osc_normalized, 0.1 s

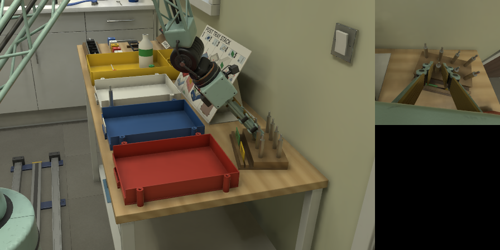R 303 -802 70, -9 -66 -75, -99 14 0, 29. Base. Camera -781 -263 668, 86 -25 -44, -27 -96 2

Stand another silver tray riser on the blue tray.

[0.000, 0.000, 0.000, 0.000, 0.000, 0.000, 0.99, 0.000, 0.000, 0.000]
